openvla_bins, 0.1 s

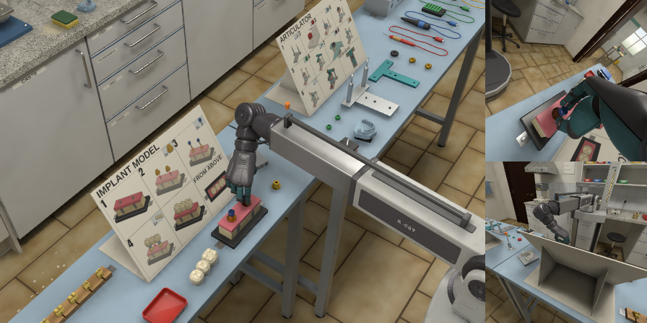R 11 94 1658, 1 69 72, -24 70 -67, 23, tips 15 29 122, 23 67 123, 6 67 123, -9 30 75, -18 31 66. Base. Camera 2227, -1 -70 -71

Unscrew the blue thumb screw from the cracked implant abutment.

128 128 128 129 156 159 61 128 128 128 128 128 128 128 128 128 128 128 128 128 128 128 128 128 128
